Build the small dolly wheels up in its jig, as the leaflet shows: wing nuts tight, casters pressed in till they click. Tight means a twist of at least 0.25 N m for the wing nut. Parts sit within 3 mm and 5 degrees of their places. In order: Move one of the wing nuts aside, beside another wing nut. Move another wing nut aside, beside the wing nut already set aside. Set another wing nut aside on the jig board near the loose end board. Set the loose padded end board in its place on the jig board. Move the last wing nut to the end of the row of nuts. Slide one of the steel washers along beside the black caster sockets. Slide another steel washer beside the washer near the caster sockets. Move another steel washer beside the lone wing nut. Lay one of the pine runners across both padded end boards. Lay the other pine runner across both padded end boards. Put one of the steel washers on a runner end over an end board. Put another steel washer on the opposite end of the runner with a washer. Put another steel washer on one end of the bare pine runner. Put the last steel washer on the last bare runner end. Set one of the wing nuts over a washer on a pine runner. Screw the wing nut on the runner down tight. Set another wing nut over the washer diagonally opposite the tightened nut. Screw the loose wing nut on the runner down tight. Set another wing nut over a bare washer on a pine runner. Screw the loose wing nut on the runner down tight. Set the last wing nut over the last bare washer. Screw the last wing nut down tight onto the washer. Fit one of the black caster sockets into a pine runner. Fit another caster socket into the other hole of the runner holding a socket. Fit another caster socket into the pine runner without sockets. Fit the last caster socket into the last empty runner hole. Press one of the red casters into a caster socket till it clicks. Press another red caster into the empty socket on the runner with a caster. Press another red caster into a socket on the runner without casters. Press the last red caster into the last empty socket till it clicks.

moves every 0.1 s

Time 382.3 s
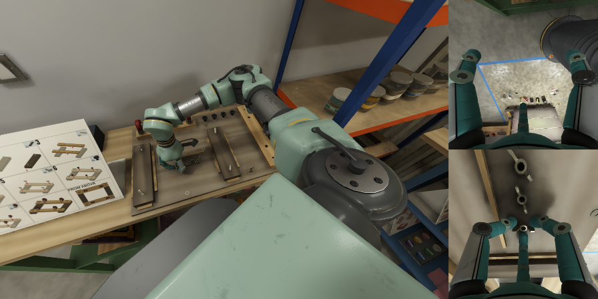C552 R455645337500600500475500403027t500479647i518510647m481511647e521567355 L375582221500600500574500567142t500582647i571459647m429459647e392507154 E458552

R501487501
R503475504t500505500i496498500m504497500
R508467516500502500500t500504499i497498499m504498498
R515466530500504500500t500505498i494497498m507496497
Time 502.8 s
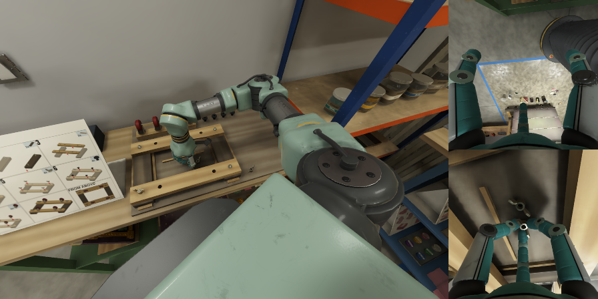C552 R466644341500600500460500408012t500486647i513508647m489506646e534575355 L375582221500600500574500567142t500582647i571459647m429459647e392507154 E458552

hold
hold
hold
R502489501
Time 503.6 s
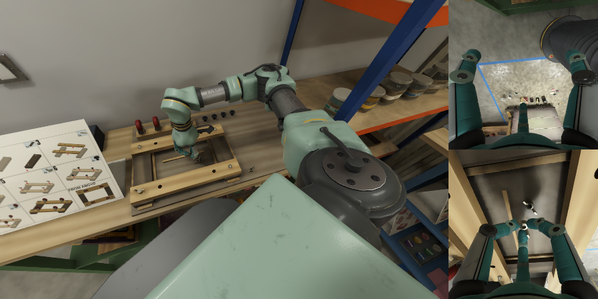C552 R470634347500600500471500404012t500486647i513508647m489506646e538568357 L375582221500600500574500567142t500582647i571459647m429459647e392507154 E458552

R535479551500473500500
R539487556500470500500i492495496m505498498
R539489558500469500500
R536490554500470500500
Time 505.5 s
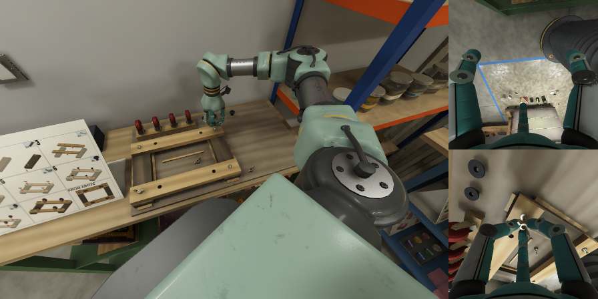C552 R492627380500600500532500405012t500486647i513508647m489506647e558557356 L375582221500600500574500567142t500582647i571459647m429459647e392507153 E458552

R500504499
R501510499
R501513499
R501512499
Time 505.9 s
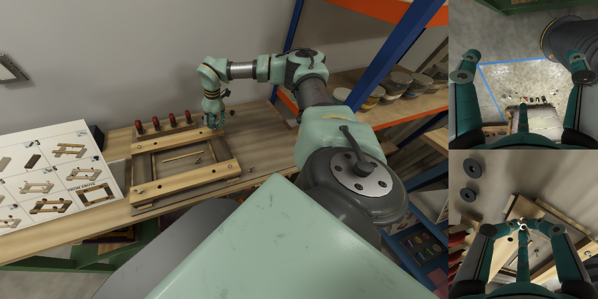C552 R492631380500600500532500405012t500486647i513508647m489506647e558558356 L375582221500600500574500567142t500582647i571459647m429459647e392507153 E458552

R500507499500499500500
hold
hold
hold
R501500499
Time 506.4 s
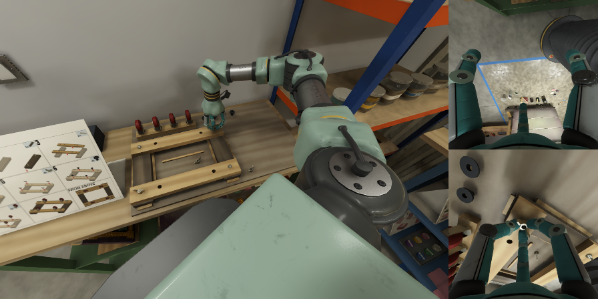C552 R492632380500600500533500405012t500486647i513508647m489506647e557559356 L375582221500600500574500567142t500582647i571459647m429459647e392507154 E458552

R501501499t500504498i494496497m504499498
Rt500501499i498499499m501500499
R500500500t500499500i501500500m499500500
Rt500497500i502501500m498501500
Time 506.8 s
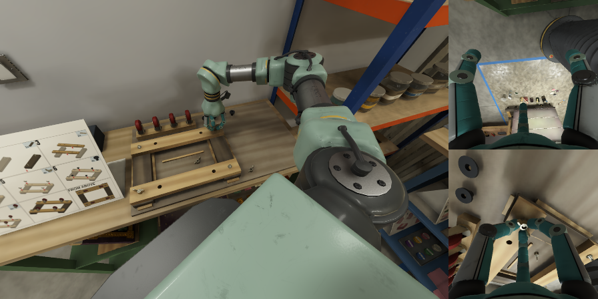C552 R492633380500600500533500405013t500486647i514509647m488507647e557560356 L375582221500600500574500567142t500582647i571459647m429459647e392507154 E458552

Rt500496500i503501500m497502500
Rt500495500i503502500m496502500
R501499499t500489500i510505499m490506500
Rt500487500i511506499m487508500
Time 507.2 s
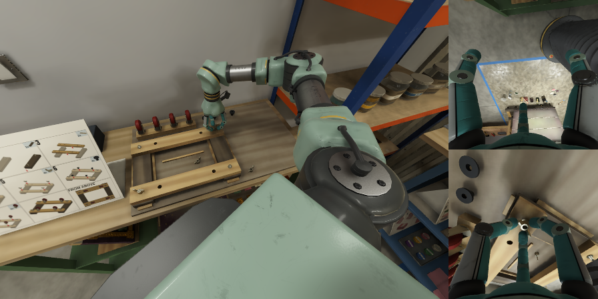C552 R492633380500600500533500405025t500479647i518511647m484509647e557560356 L375582221500600500574500567142t500582647i571459647m429459647e392507154 E458552

hold
Ri505502500
hold
hold
R501498499
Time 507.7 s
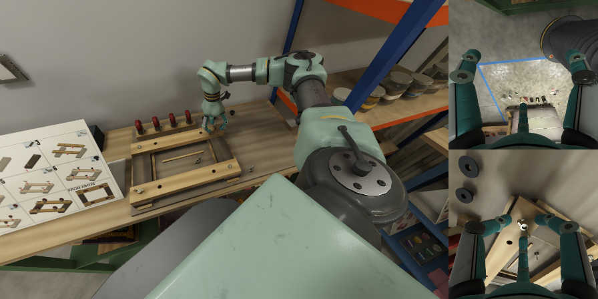C552 R492633380500600500533500405046t500469647i527515647m473516647e557560356 L375582221500600500574500567142t500582647i571459647m429459647e392507153 E458552

R503496494
R507494490
R517495491500497500500
R526497493500494500500
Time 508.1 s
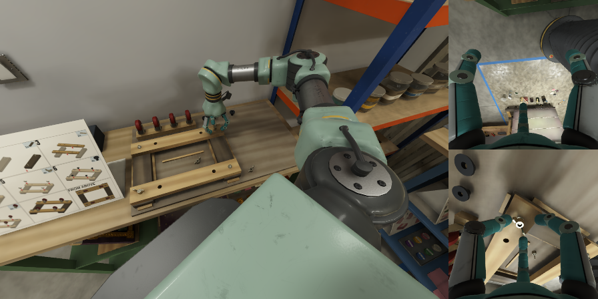C552 R493632378500600500533500406046t500469647i527515647m473516647e560559356 L375582220500600500574500567142t500582647i571459647m429459647e392507153 E458552

R527499487500491500500
R522499478500490500500
R507499472500490500500
R493499472499490500500t500504499
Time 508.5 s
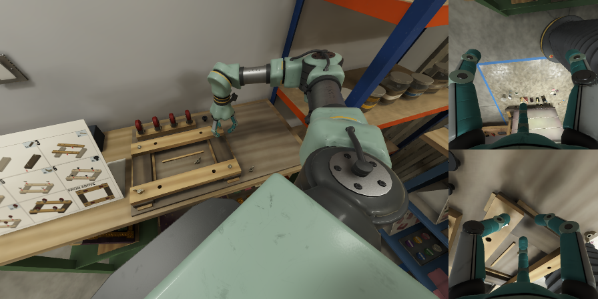C552 R501632372500600501544501410048t500466647i527515647m473516647e568558353 L375582220500600500574500567142t500582647i571459647m429459647e392507153 E458552

R478499482499490500500
R471499494499490500500t500505499
R473499512500490500500
R481499524500490500500
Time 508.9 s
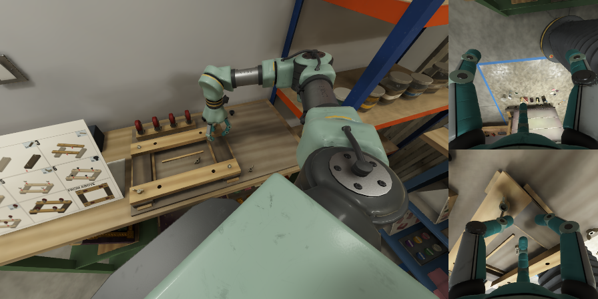C552 R493632370500600500554500416043t500473646i527515647m473516647e561559356 L375582221500600500574500567142t500582647i571459647m429459647e391507154 E458552

R498499531501490500500t500497501
R513499530500490500500t500495501
R528499521500490500500t500494501
R534499508500490500500t500495501
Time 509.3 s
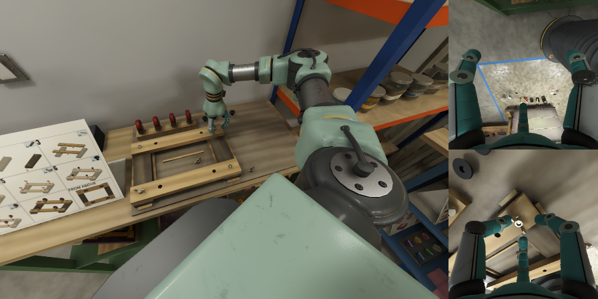C552 R495632379500600500564500423046t500470646i527515647m473516647e561558356 L375582221500600500574500567142t500582647i571459647m429459647e392507154 E458552

R533499491501490500500t500497501
R524499477500490500500
R508499470500491500500t500502499
R493500471500491500500t500504499
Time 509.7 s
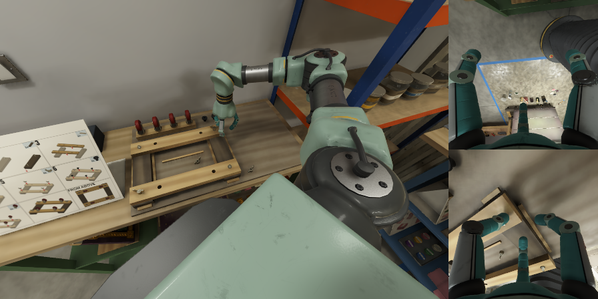C552 R503632374500600500573500432049t500464648i527515647m473516647e569557353 L375582220500600500574500567142t500582647i571459647m429459647e392507153 E458552

R479500481500490500500t500505499
R471499494500490500500t500505499e470498509
R472498511500489500500
R479499524500490500500
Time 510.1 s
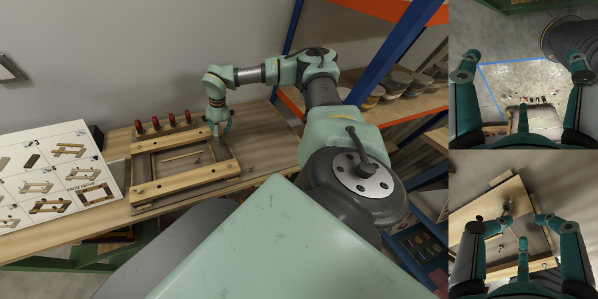C552 R497632370500600500579500439044t500472646i527515647m473516647e562557355 L375581221500600500574500567142t500582647i571459647m429459647e392507154 E458552

R495498532500490500500
R510498532500490500500t500496501
R525499523500490500500t500496501
R533499510500490501500t500497501
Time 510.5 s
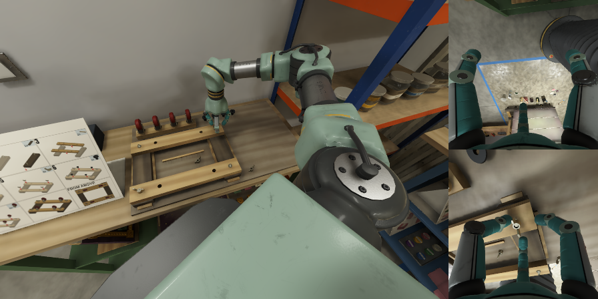C552 R497631381500600500587500451046t500469646i527515647m473516647e561555356 L375581221500600500574500567142t500582647i571459647m429459647e393506154 E458552

R532500493500491501500
R525499480500491500500
R509499472500490500500
R494499472500490500500t500504499
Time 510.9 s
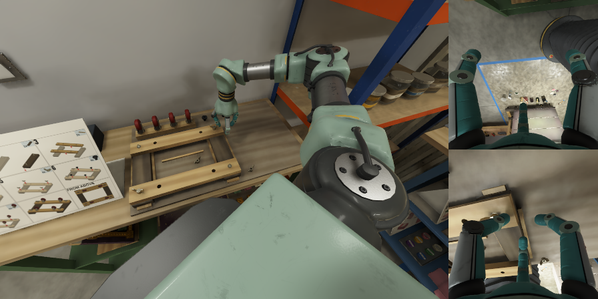C552 R505631377500600500592500461048t500466647i527515647m473516647e570555353 L375581220500600500574500567142t500582647i571459647m429459647e392506153 E458552

R479499480500490500500
R470499492500490500500t500503499
R470499509500490500500
R477499523500490500500t500498501
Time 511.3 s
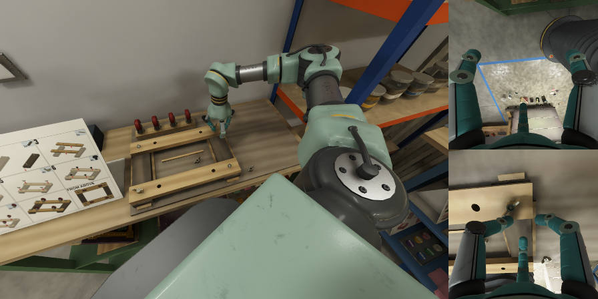C552 R497631374500600500596500473043t500473645i527515647m473516647e563555355 L375581221500600500574500567142t500582647i571459647m429459647e392506154 E458552

R492499531500490500500
R507499532501490500500t500495502
R523499524501490500500t500496501
R532499513501490500500t500498500
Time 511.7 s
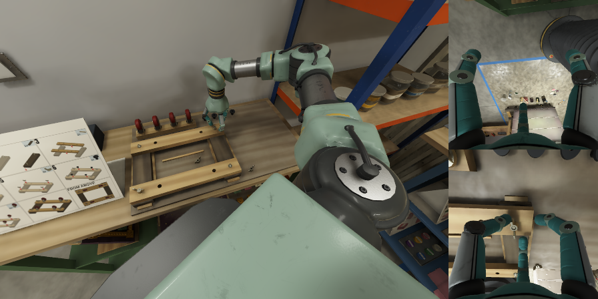C552 R498631384500600500599500485047t500467647i527515647m473516647e561555356 L375581221500600500574500567142t500582647i571459647m429459647e393506154 E458552

R532499495500490500500
R525499482500490500500
R510499472500491500500t500504499
R495499471500491500500t500505499
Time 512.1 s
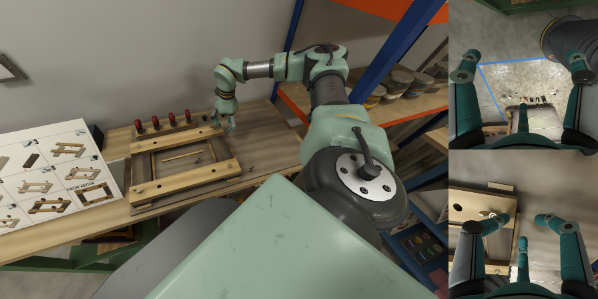C552 R506631381500600500600500496049t500465647i527515647m473516647e569554353 L375581220500600500574500567142t500582647i571459647m429459647e392506153 E458552

R480499479500490500500t500504499
R471499491500490500500
R469499508500490500500
R475499521500490500500t500497501
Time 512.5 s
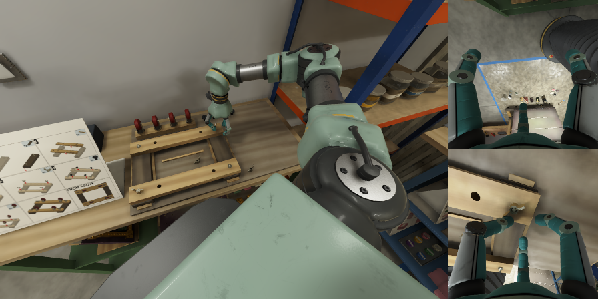C552 R498632376500600500600500509043t500473645i527515647m473516647e563555355 L375581221500600500574500567142t500582647i571459647m429459647e392506154 E458552

R491499529500490500500
R505499529500490500500t500496501e490497502
R511498521t500497501e497495501
Re499496500
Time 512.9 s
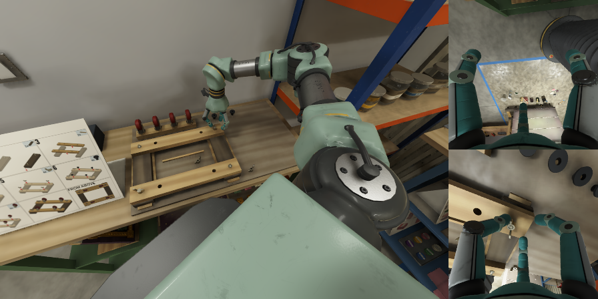C552 R497632385500600500598500520048t500467647i527515647m473516647e559554356 L375581221500600500574500567142t500582647i571459647m429459647e392507154 E458552

hold
hold
Rt500503499
R500500499t500504499
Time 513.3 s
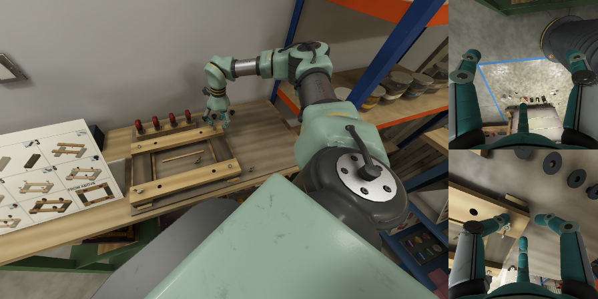C552 R497632386500600500598500520048t500466647i527515647m473516647e559554356 L375582221500600500574500567142t500582647i571459647m429459647e392507154 E458552

R497500496500499500500
R493500492500498500500t500504499
R490500489t500504499
R489500489500498500500t500505500i496498500m504498500
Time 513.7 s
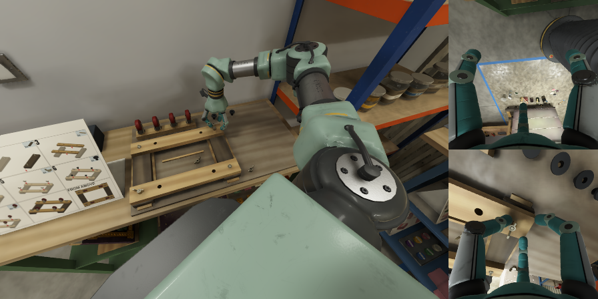C552 R495633384500600500598500522045t500471646i527515647m473516647e557554356 L375581221500600500574500567142t500582647i571459647m429459647e392507153 E458552

Rt500512500i489494500m510494500
R496499496m510494500
Rt500505498i493496497m507496497
Rt500519490i475486485m525485485
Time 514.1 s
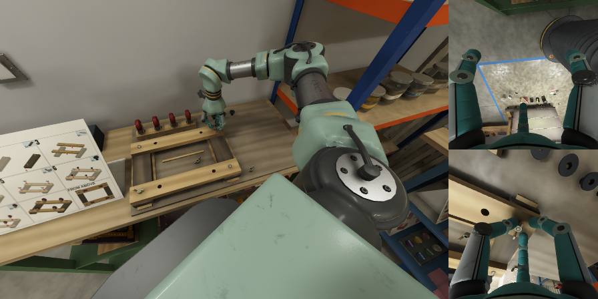C552 R493633383500600500597500523024t500481646i517510646m482510646e556554357 L375581221500600500574500567142t500582647i571459647m429459647e392507154 E458552

Rt500505498i492496497m508496497
Rt500513495i484491492m516491492
Rt500511495m514491491
R502499500500503500500t500513494i490493493m516490490
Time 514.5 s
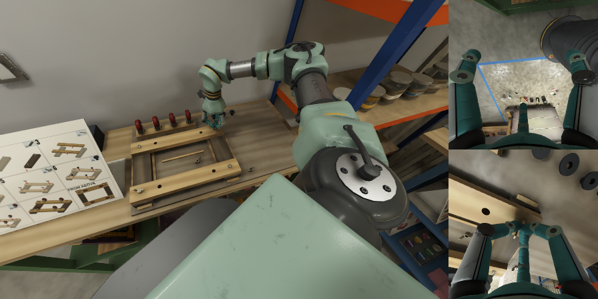C552 R493633383500600500597500523002t500488643i502502639m490507643e556554357 L375582221500600500574500567142t500582647i571459647m429459647e392507154 E458552

R503500500500521500500t500514493i491494493m517489488
R504500499500542500500m517488488
R505500498501557500500t500509496i497497498m511491493
R506500498501563500500t500504498i505503504m505491496
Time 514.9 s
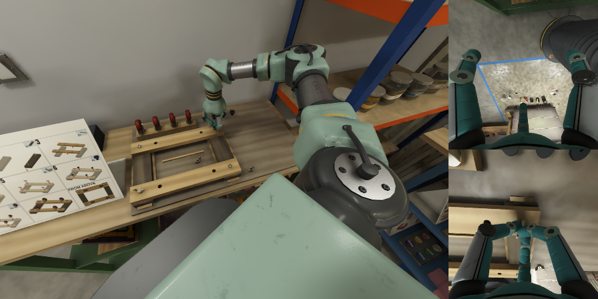C552 R494632382500600500597500476001t500489643i497499636m493509643e557556357 L375582221500600500574500567142t500582647i571459647m429459647e392507154 E458552

R506500497500564500500t500502500i509504507m502494498
R505500496500564500500t500501500i510505507m500495499
R504500495500564500500t500500501i511506507m498496500
R503500495500565500500i511506506m496497501
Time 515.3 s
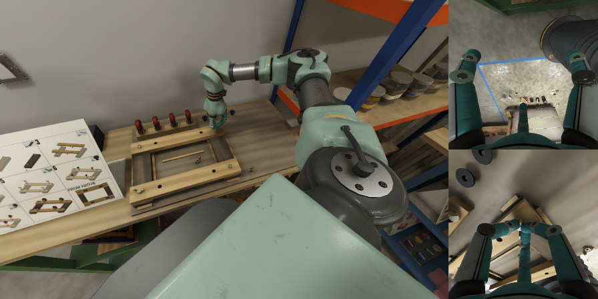C552 R494632381500600500553501415006t500485646i506503642m492510644e559558356 L375582221500600500574500567142t500582647i571459647m429459647e392507154 E458552

R502501495500565500500t500501500i508505504
R501501494499565500500t500500499m495498502
R500501495499564500500i503502502m494498502
R499500495499563500500t500501499
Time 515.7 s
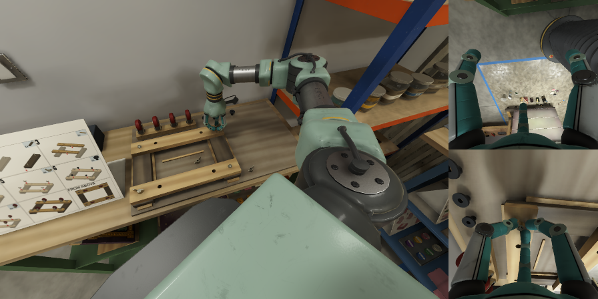C552 R494632379499600500479500402013t500482646i512507645m492510644e560561356 L375582221500600500574500567142t500582647i571459647m429459647e392507154 E458552

R499500496500559500500t500502500
R498500496500554499500e496505500
R498500497500547499500i501501500
R498501497499542500500t500503499m492497502
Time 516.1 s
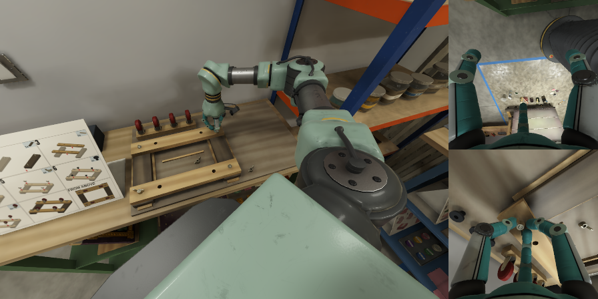C552 R493632379500600501430501429015t500480648i513507646m495512643e559563355 L375582221500600500574500567142t500582647i571459647m429459647e392507153 E458552

R499501498499537500500
R500501497499532500500
R500501497499522500500
hold
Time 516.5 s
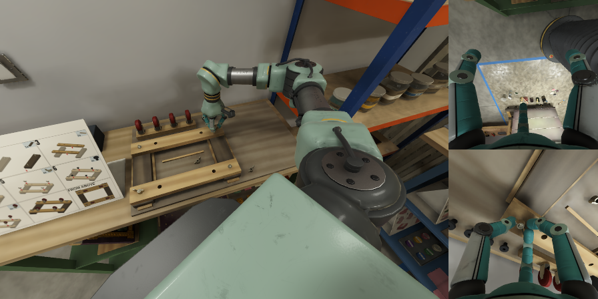C552 R492632379499600501408500461017t500478648i513508646m498512641e559565355 L375582220500600500574500567142t500582647i571459647m429459647e392507153 E458552

hold
Rm487496505
hold
R502502496499498499500m488498505
R504502496499480499500t500504498i502501501m487499505
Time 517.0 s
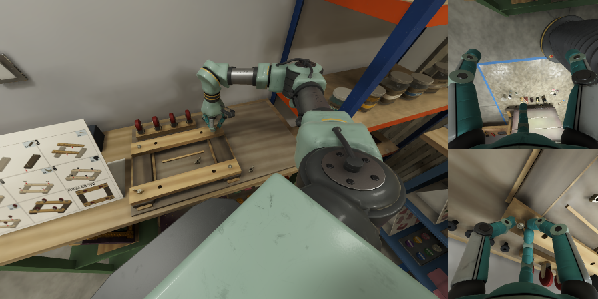C552 R492632379499600501408500460017t500478648i513508646m498512641e559565355 L375582220500600500574500567142t500582647i571459647m429459647e392507153 E458552

R505502497499460499500t500501498i505503501m485500505
R506502497499455499500t500499499i506503501m484502505
R505500499500463500500t500498499i505503500m485502504
R503488499500478500500m489501503
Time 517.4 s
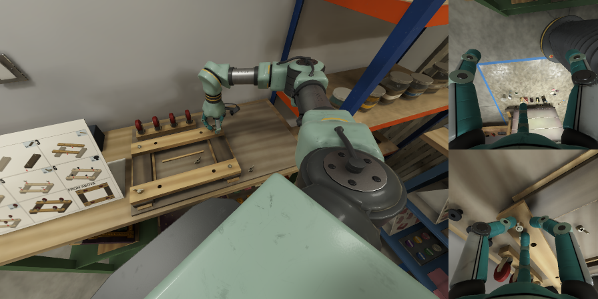C552 R493633379500600500436500423028t500477647i519511646m483513646e559563356 L375582221500600500574500567142t500582647i571459647m429459647e392507154 E458552

R505476496500487500500t500501500i499500500m494497501
R515471481500481500500i499499500m498496500
R529475464500467500500m501497500
R543488448500453500500t500501500m503499500
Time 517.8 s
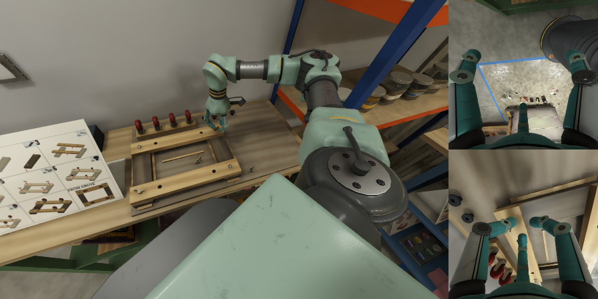C552 R500624371500600501461501408028t500479647i518510646m479510647e566559354 L375582220500600500574500567142t500582647i571459647m429459647e392507153 E458552

R550501440500445500500
R553511437499442500500
R552517437499441499500
R549519440499443499500
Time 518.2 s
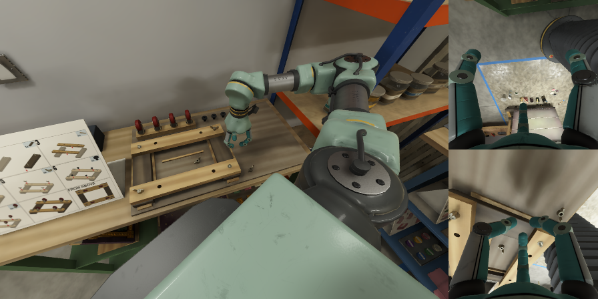C552 R517628350500600501530501405026t500479647i518510646m481510647e584557346 L375582221500600500574500567142t500582647i571459647m429459647e391507154 E458552

R545519444499447499500
R537515454499457500500
R528510465500469500500
R516505480500482500500
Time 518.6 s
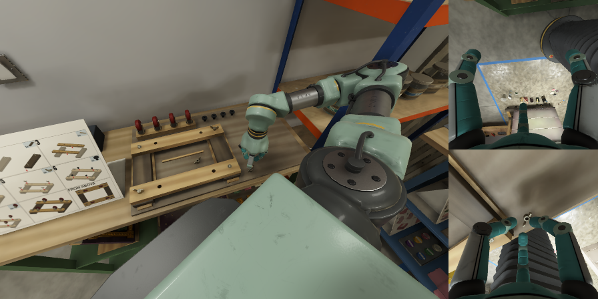C552 R529634334500600501572500430026t500479647i518510646m481510647e597558338 L375582221500600500574500567142t500582647i571459647m429459647e391507154 E458552

R507502491
hold
hold
hold
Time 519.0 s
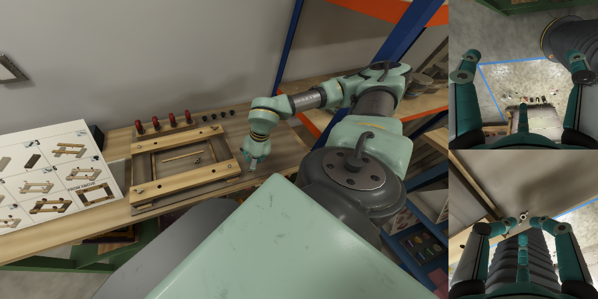C552 R530634333500600500575500433026t500479647i518510646m481510647e598558337 L375582221500600500574500567142t500582647i571459647m429459647e392507154 E458552

R501507498
R502515497500499500500
R502524496
R501525498
